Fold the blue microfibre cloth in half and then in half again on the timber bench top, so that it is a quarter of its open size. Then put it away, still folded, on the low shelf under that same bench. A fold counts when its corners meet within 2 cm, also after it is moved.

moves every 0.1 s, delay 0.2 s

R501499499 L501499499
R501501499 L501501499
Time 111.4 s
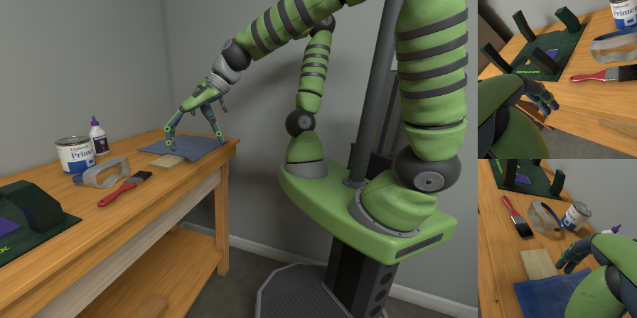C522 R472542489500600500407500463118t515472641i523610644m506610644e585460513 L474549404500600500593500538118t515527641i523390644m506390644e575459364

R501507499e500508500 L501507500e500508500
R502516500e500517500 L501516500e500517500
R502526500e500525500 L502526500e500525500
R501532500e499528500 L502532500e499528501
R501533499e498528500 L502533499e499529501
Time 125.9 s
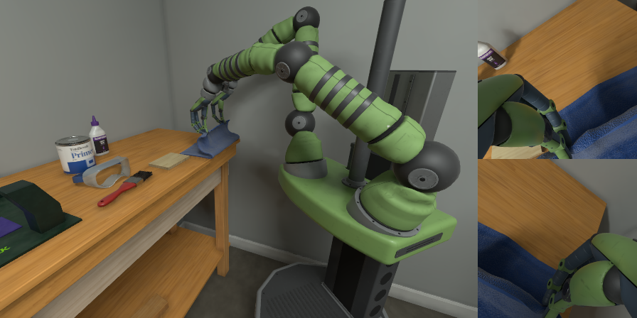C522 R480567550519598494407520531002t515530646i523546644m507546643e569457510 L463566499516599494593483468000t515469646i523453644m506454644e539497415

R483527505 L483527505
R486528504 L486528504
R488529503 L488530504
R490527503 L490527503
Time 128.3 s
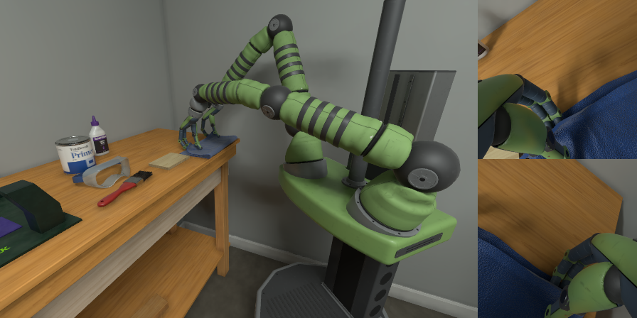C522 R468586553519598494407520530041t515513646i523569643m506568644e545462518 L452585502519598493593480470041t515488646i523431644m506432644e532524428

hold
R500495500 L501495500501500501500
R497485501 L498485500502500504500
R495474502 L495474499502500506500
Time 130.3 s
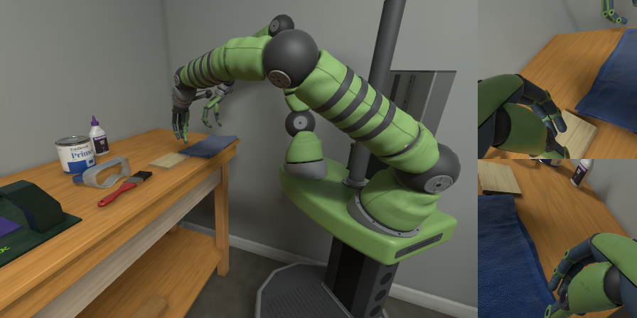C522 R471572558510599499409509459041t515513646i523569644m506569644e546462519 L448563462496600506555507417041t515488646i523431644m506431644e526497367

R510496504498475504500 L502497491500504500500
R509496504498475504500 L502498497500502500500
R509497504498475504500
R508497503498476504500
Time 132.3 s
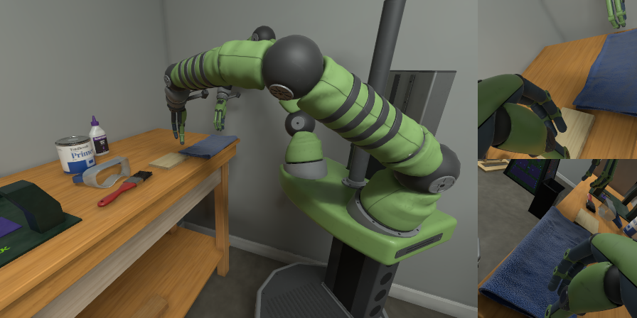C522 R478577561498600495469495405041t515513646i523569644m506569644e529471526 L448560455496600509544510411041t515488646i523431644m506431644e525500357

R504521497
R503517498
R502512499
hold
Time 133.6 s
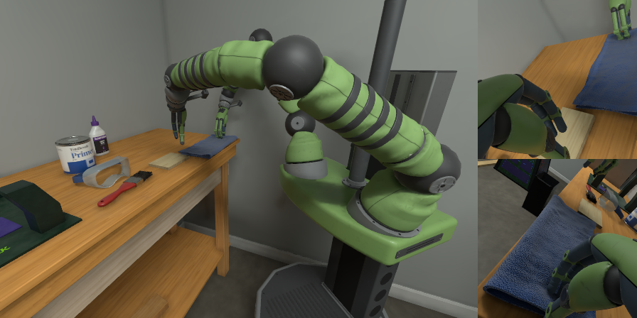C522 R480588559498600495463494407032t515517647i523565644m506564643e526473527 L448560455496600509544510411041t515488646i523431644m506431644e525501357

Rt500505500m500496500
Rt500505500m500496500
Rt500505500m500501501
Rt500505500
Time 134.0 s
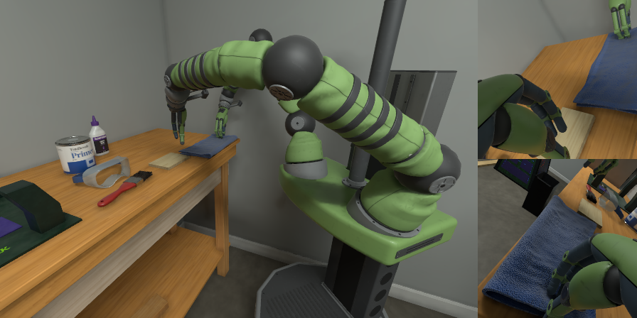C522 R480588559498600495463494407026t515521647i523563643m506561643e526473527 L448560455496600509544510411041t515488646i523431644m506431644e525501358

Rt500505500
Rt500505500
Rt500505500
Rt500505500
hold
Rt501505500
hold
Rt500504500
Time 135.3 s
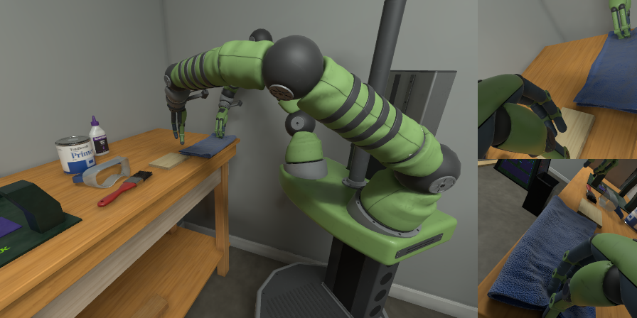C522 R480588559498600495463495407016t515531646i523564643m506561643e526473527 L448560455496600509544510411041t515488646i523431644m506431644e525501358

R494476479502500500500t500503499
R492479472506500499500t500503499
R489484465509500497500t500505499
R487488460511500496500t500505499
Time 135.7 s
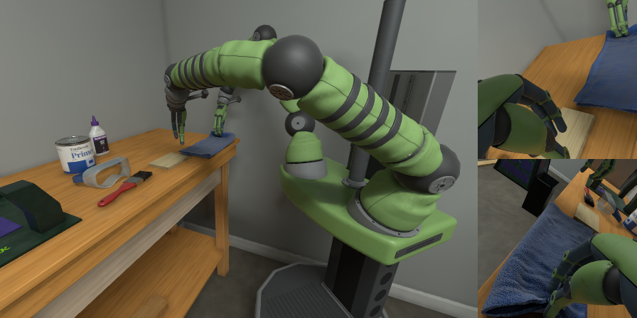C522 R478583556498600496463495407014t515535646i523565644m506561644e530470525 L448560455496600509544510411041t515488646i523431644m506431644e525500357

R486490457511500496500t500502500i500499500m500498499
R485492455511500496500t500505500i499495499m500496499
R486492457511500496500t501510499i499492498m500494498
R487493461510500497500t501511499i499492498
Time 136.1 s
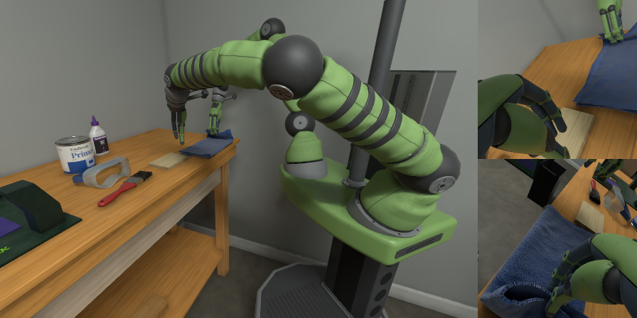C522 R474578544503600507463508407007t515540645i523564644m506561644e538465520 L448560455496600509544510411041t515488646i523431644m506431644e525501357

R490494470507500498500m499495499
R494496482504500499500
R498498492t501510498
hold
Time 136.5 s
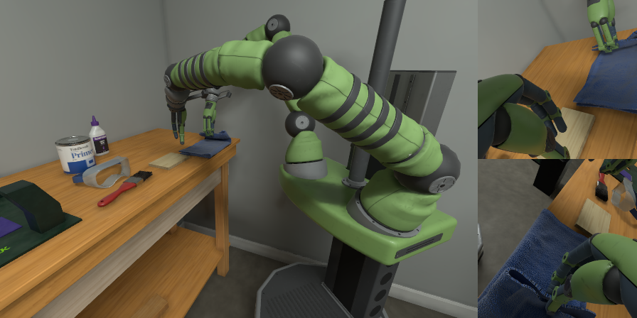C522 R469576533507598518464519409001t515543645i523559643m506559644e542462517 L448560455496600509544510411041t515488646i523431644m506431644e525501357

hold
Ri500495498
Rm500495498
hold
Ri499495499
R500499493501500500500
R496498482502500500500
R491497469503500499500t501511498
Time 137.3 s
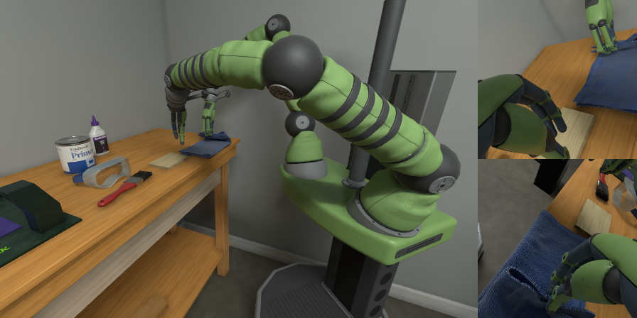C522 R469576532507598518464520409000t515543645i523559643m506558644e542462517 L448560455496600509544510411041t515488646i523431644m506431644e525500357

R487497458504500499500
R485497453504500498500
R485497450504500499500
R485497450504500499500
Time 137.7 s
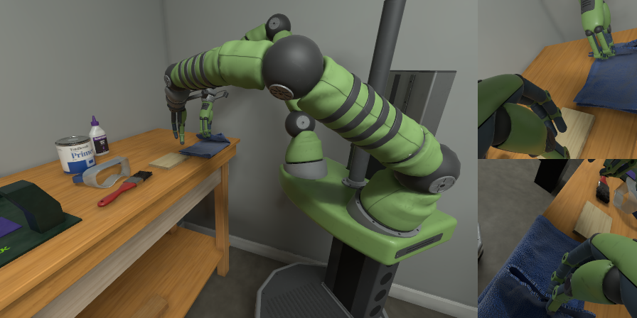C522 R466576525508597521464522410000t515543645i523559643m506558644e542462516 L448560455496600509544510411041t515488646i523431644m506431644e525500357

R485499452504500499500
R487502456504500499500
R488506463
R491510469
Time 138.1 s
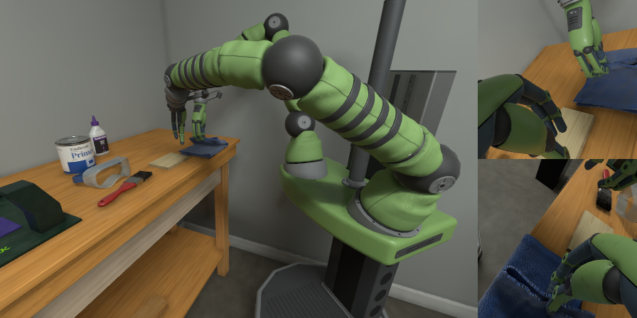C522 R461575509510596525464527411000t515543645i523559643m506558643e539462514 L448560455496600509544510411041t515488646i523431644m506431644e525500357

R492513473
R493515476
R494514479
R496512484
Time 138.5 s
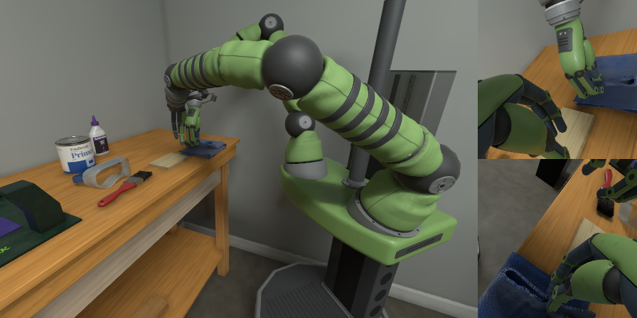C522 R457578499511595528464530411000t515543645i523559643m506558643e534463511 L448560455496600509544510411041t515488646i523431644m506431644e525500357

Ri499495498
R500503495
hold
R501499499
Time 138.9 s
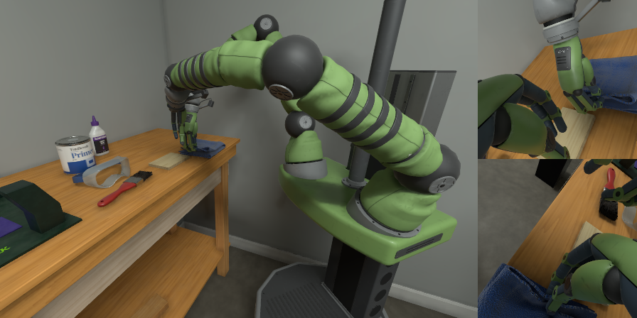C522 R454583493511595528465530411000t515543645i523559643m506558643e529464510 L448560455496600509544510411041t515488646i523431644m506431644e525500357

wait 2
R501498497
R500499495
hold
R500499497
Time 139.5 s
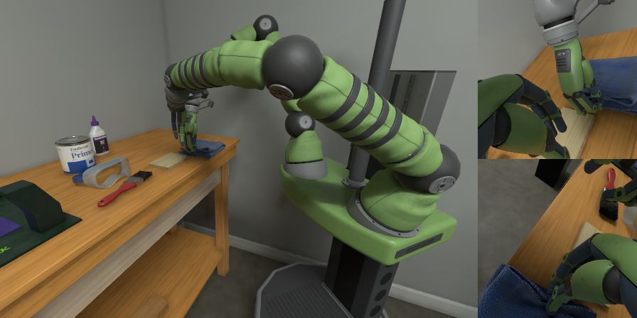C522 R454583493511596528464530411000t515543645i523559643m506558643e529464510 L448560455496600509544510411041t515488646i523431644m506431644e525500357

hold
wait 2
Rt501501500i500499499m500499499
Rt500483502i500505501m500506500
Rt500471502i500509501m500510500
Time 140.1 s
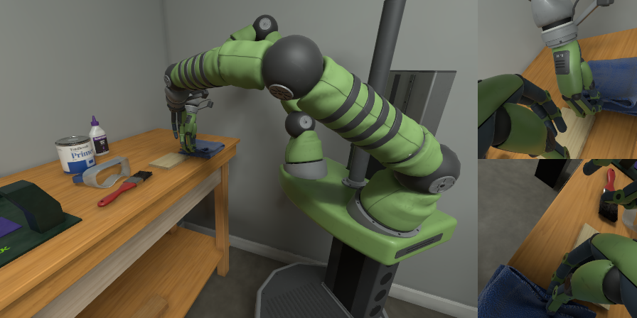C522 R454583492511596528464530411000t515543645i523559643m506558643e529464510 L448560455496600509544510411041t515488646i523431644m506431644e525500357

Rt500473501i500509501m500510500
hold
hold
Rt500499500
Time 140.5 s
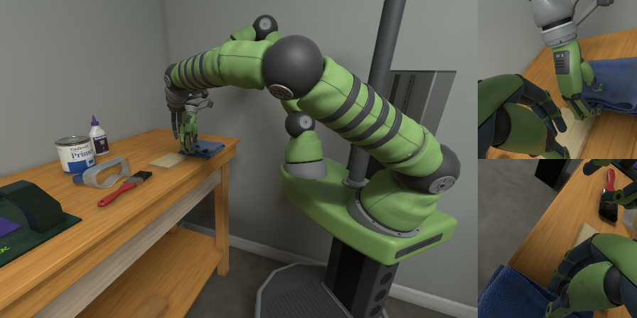C522 R454583492511596527464530411038t515515647i523568644m506568643e529464510 L448560455496600509544510411041t515488646i523431644m506431644e525500357

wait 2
R501497499
R501487497
R500476495
R500464494
R500458495
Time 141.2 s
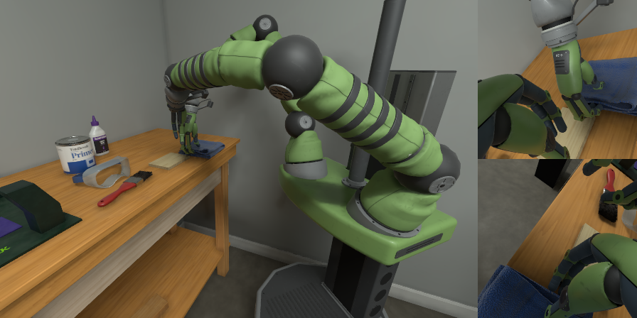C522 R454582492511596527464530411041t515513647i523569644m506569643e529464510 L448560455496600509544510411041t515488646i523431644m506431644e525500357

R502454502
R505453510
R509452522
R513453531
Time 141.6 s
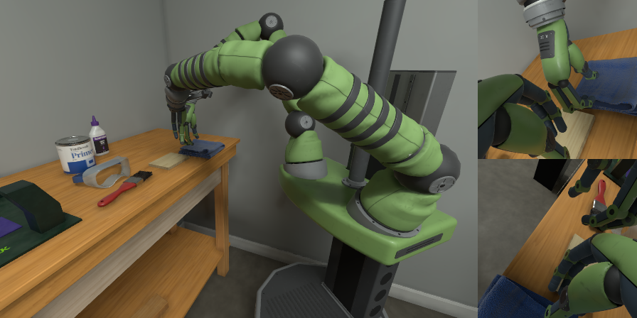C522 R453572491511596527464529411041t515513647i523569644m506569643e535462510 L448560455496600509544510411041t515488646i523431644m506431644e525500357

R514457534
R513464530
R509476519
hold
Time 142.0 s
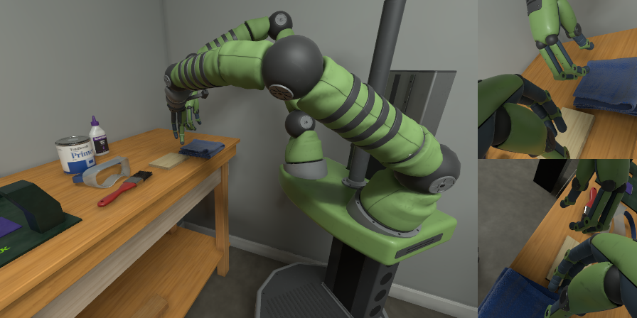C522 R456558497510596527464529411041t515513647i523569644m506569643e544460513 L448560455496600509544510411041t515488646i523431644m506431644e525500357

hold
hold
hold
R495506498497500501500t500502500i500498500m500498500
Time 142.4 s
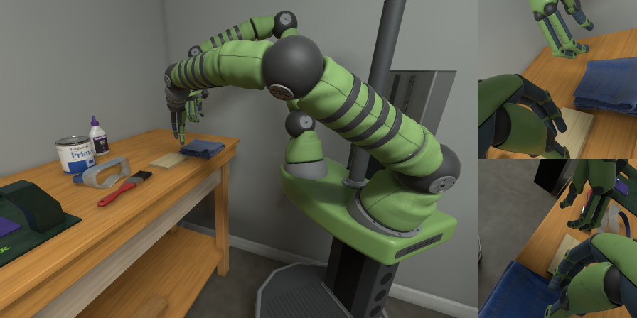C522 R458550504511596527464529411041t515513647i523569644m506569643e548460514 L448560455496600509544510411041t515488646i523431644m506431644e525501357

R489515496493500502500t500505500i500495500m500496500
R480525495489500504500m500496500
R475532493486500505500t500502500i500499500m501500500
R472536492484500507500t500506501i500497499m500498500
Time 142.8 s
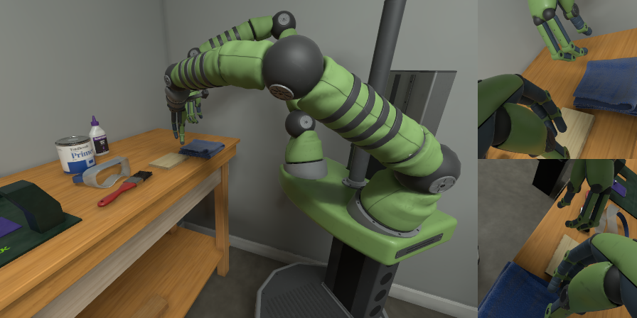C522 R456553503510597524464526410035t515516647i523565644m506566643e547460514 L448560455496600509544510411041t515488646i523431644m506431644e525500357

R472537492484500507500t500502500i500499500m500500501
R477536494486500506500t500505500i500497499m500499500
R483533496490501504500t500497499i500501500m500499500
R490532497494500503500
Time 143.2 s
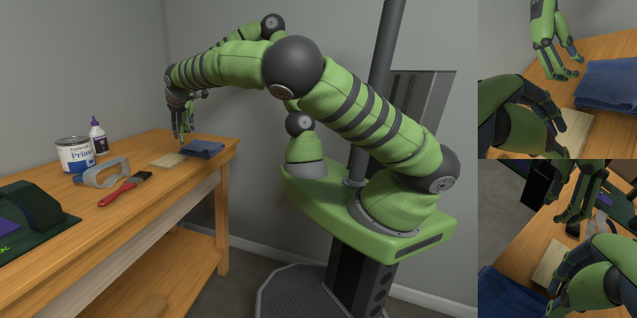C522 R447564500503600507463508407029t515520647i523563643m506565644e536462513 L448560455496600509544510411041t515488646i523431644m506431644e525500357

R495530497
R499527498499500501500
R500522499
R501514499
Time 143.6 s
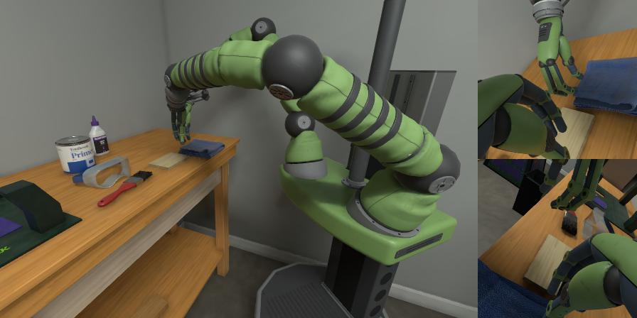C522 R443575499500600500463500407030t515519647i523564643m506564644e527466513 L448560455496600509544510411041t515488646i523431644m506431644e525500357

hold
hold
hold
hold
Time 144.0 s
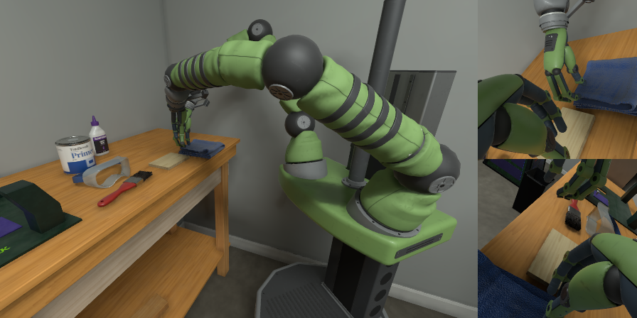C522 R442580498500600500463500407030t515519647i523564643m506564644e524467513 L448560455496600509544510411041t515488646i523431644m506431644e525500357

R502504500
R502509500
R502513500
R501512499
R501508499
hold
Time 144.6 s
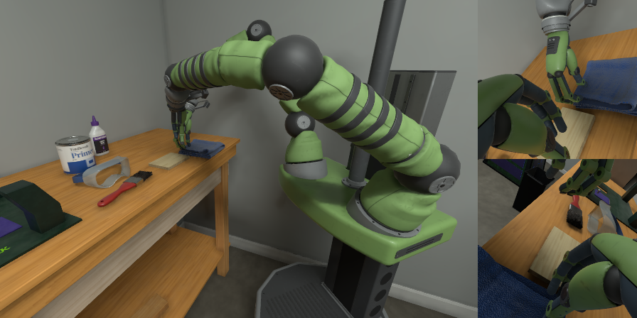C522 R443582499500600500463500407030t515519647i523564643m506564644e523468513 L448560455496600509544510411041t515488646i523431644m506431644e525500357

hold
hold
R502499501t499503500i500499501m500498500
R502499502t500505500i500497501m500495500
R503499503t500505500i500496500
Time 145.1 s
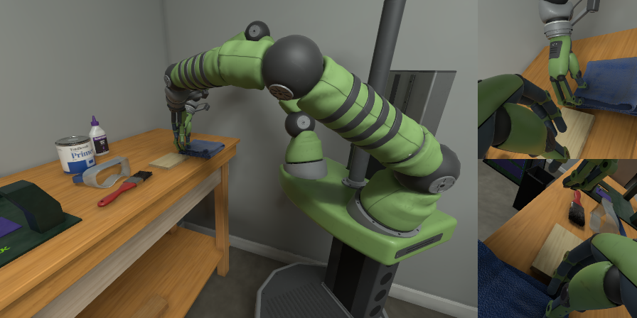C522 R443584499500600500463500407030t515519647i523564643m506564644e521469513 L448560455496600509544510411041t515488646i523431644m506431644e525500357

R503499504t500505500i500494500m500495500
R503499504t500505500i500495500m500495500
R503499504t500505500i500495500m500495500
R503499504t500505500i500495500m500495500
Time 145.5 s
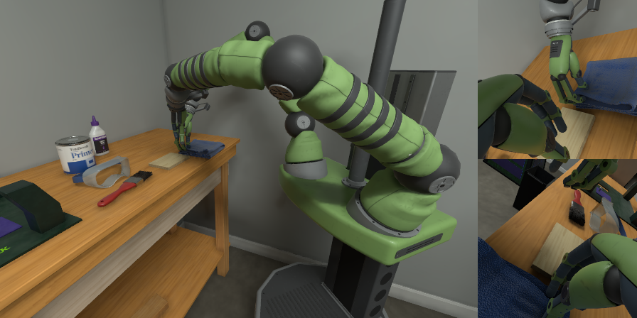C522 R443584499500600500463500407021t515523647i523559644m506559644e522469513 L448560455496600509544510411041t515488646i523431644m506431644e525500357

R503499504t500505500i500495500m500495500
Ri500495500m500495500
Rt500504500i500494500m500495500
Ri500494500m500495500
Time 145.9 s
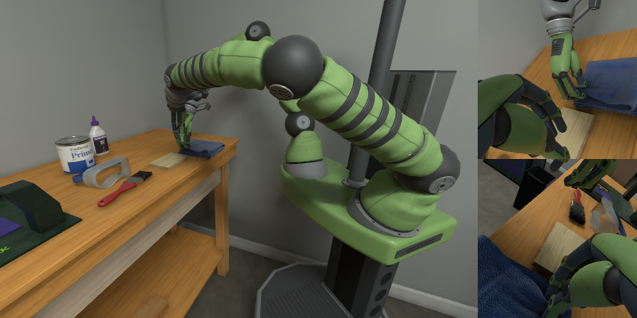C522 R443584501500600500463500407009t515529646i523553644m506552644e522469514 L448560455496600509544510411041t515488646i523431644m506431644e525500357

Rt500504499i500494499m500494499
Ri500493499m500494499
Rt500499500i500493499m500494499
Rt500503500i499496498m500498499
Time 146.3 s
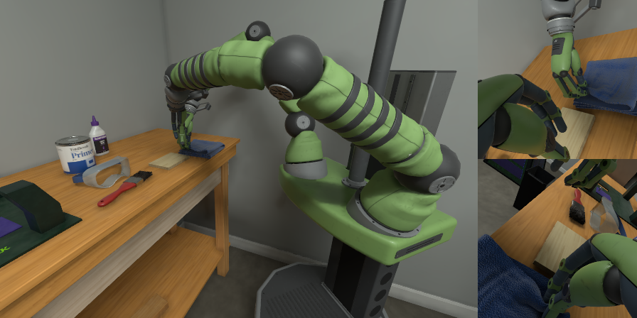C522 R444584501500600500463500407004t515529646i523548645m506547644e522469514 L448560455496600509544510411041t515488646i523431644m506431644e525500357

Rt500509500i498495497m500497498
Rt501515499i497493495m500496497
R501496497499500500500t501516499i497491496
R501492494498500501500t501515499
R501490493494500502500
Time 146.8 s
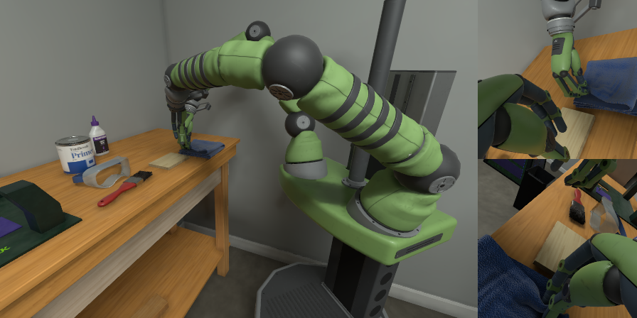C522 R444584501500600500463500407002t515529646i524546644m506546644e522469514 L448560455496600509544510411041t515488646i523431644m506431644e525500357

R502492494491500504500
R502495495488500505500
R502497495487500505500
R502497495487500505500
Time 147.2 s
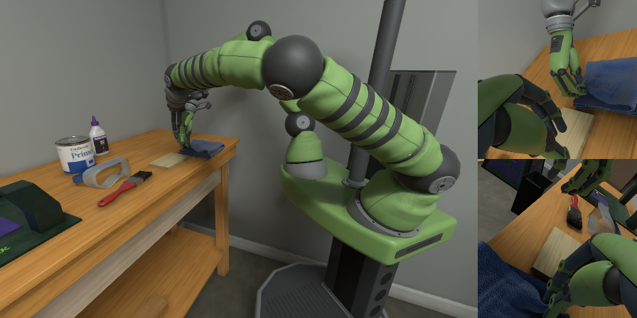C522 R444582500498600496463495407002t515529646i524546645m507546644e523468514 L448560455496600509544510411041t515488646i523431644m506431644e525500357

R502498495487500505500
R502498496490500504500
hold
hold
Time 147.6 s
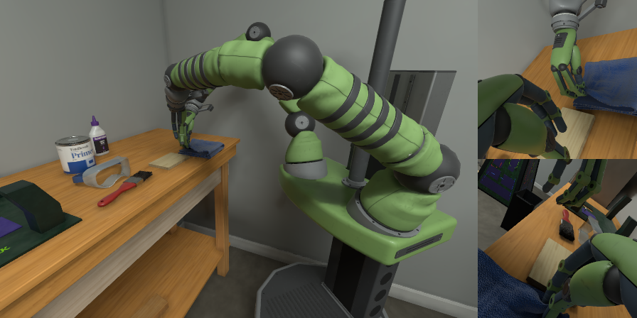C522 R443582497493598482463481409002t515530646i524546645m507546644e523469516 L448560455496600509544510411041t515488646i523431644m506431644e525500357

hold
hold
Rt501512500i498493496m499496498
Rt500501501i499504498m499506499
Rt500488501i500517499m500515499
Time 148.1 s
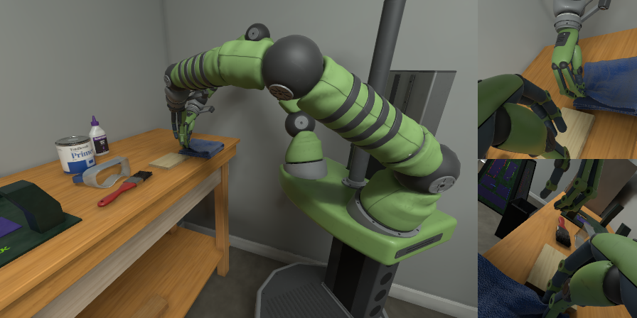C522 R443582496491597477464475410002t515530646i524546645m507546644e522470517 L448560455496600509544510411041t515488646i523431644m506431644e525500357

Rt500482500i501521500m500515499
Rt500484499i500517500m500516500
Rt500492499i499508500
Rt500498500i499502500m500505500
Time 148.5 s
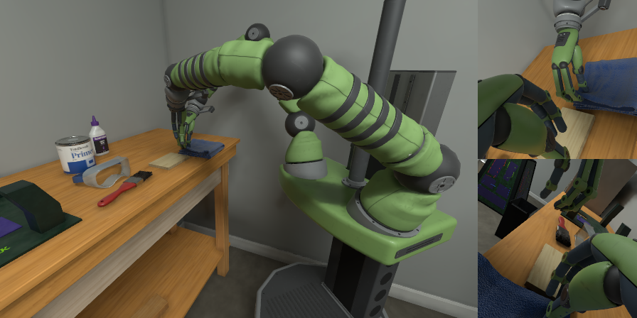C522 R443582496491597477464475410026t515520647i524561644m506560643e522470517 L448560455496600509544510411041t515488646i523431644m506431644e525500357

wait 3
R501494499
R501485498
R501475498
R502467499
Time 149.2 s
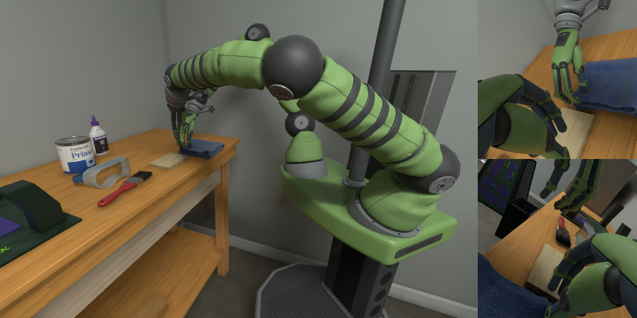C522 R443581496491597477464475410041t514513647i523569644m506569644e522470517 L448560455496600509544510411041t515488646i523431644m506431644e525500357

R503461503
R505458508
R507455514
R510454519
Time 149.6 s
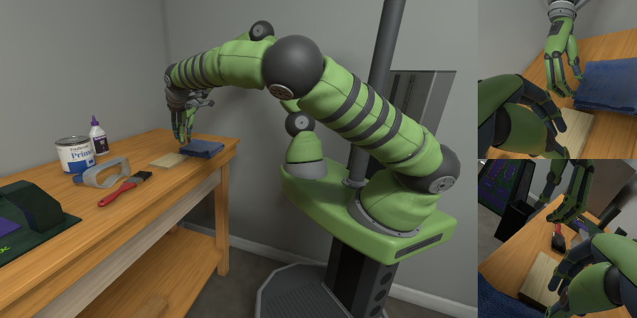C522 R443573496491597477464475410041t514513647i523569644m506569644e527467516 L448560455496600509544510411041t515488646i523431644m506431644e525500357

R510456521
R510461520
R508470516
hold
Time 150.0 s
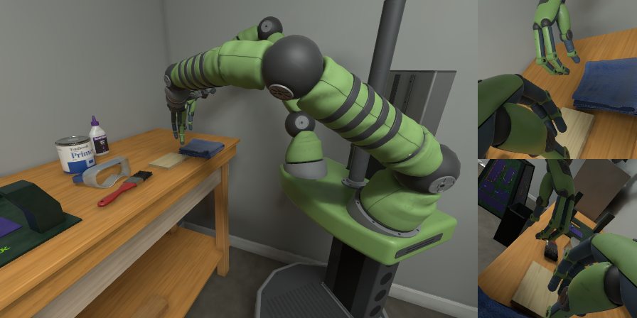C522 R446559501491597477464475410041t514513647i523569644m506569644e535464516 L448560455496600509544510411041t515488646i523431644m506431644e525500357

R503491504
hold
hold
hold
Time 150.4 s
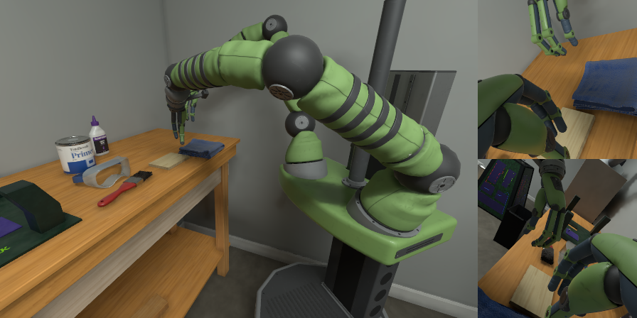C522 R447552505491597477464475410041t514513647i523569644m506569644e539463516 L448560455496600509544510411041t515488646i523431644m506431644e525500357

R499509493504500499500i500499500
R496520487508500497500t501504500i500497499m500499499
R493534479514500495500t500501500i500498500m500498500
R490542474517500494500t500502500i500498500m500499500
R489547471519500494500t500506501i499495499m500497500
